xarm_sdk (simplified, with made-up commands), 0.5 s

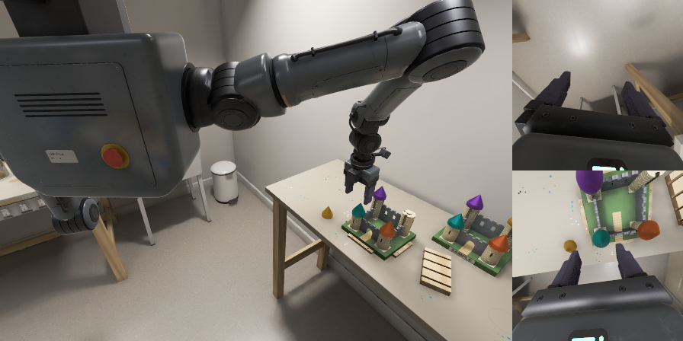R 238 -609 1022, 7 -11 -99, -82 -57 0, 64. L 419 348 876, 0 0 -100, 0 100 0, 94. Base. Camera -437 -318 1515, 86 6 -51, 5 -100 -3
right.set_servo_cartesian([237.8, -609.1, 1022.3, 179.7, -7.5, -55.4])
right.set_gripper_position(579)
left.set_servo_cartesian([419.4, 348.4, 875.5, 180.0, 0.0, -180.0])
left.set_gripper_position(850)
base.move(0.0, 0.0, 0.0)

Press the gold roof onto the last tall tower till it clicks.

right.set_servo_cartesian([303.4, -549.9, 981.1, 179.8, -2.6, -55.1])
left.set_servo_cartesian([419.4, 348.5, 875.5, 180.0, 0.0, -180.0])
base.move(-0.2, -0.2, 0.0)
